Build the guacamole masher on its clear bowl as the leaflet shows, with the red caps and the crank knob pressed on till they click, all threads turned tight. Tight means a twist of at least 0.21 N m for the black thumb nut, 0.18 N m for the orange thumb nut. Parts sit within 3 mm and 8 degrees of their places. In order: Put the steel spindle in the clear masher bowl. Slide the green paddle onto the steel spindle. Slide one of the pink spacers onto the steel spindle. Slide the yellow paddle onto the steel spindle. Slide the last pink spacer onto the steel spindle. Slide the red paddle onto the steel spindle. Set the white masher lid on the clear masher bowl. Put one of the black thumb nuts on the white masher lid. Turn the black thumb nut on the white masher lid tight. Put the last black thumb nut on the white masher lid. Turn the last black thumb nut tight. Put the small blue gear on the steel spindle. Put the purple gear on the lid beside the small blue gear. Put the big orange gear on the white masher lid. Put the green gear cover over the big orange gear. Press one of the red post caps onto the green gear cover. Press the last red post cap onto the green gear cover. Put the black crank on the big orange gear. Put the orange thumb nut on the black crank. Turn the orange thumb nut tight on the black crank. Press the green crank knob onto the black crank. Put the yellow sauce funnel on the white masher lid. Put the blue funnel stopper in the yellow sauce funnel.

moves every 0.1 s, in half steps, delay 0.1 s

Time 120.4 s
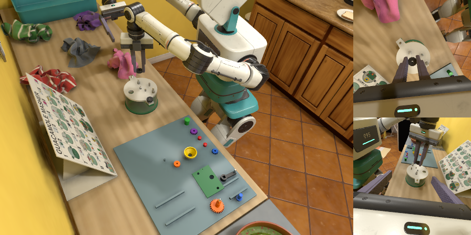C549 R451668519549543424416500446128e481645610 L465685481501600499599499511025e524633433

L442552558501468503500
L470566527
L491558504
L498530495
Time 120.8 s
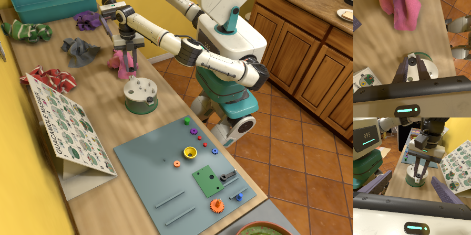C549 R451668519549543424416500446128e481645610 L456697492500600499596500529025e517639451

hold
hold
hold
L500506500
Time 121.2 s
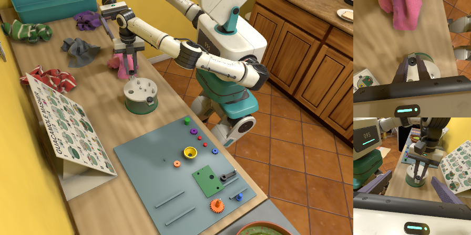C549 R451668519549543424416500446128e481645610 L456699492500600500596500529025e517640449

L500514500500498500500
L501518498
L501518498
L500514500
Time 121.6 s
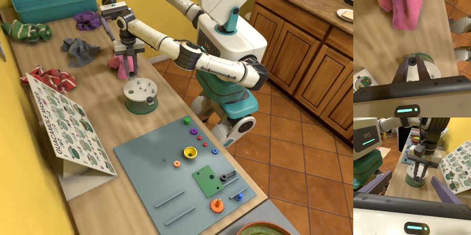C549 R451668519549543424416500446128e481645610 L456701491500600500595500530025e517641448

hold
hold
L502502501500544500500
L504502502500586500500
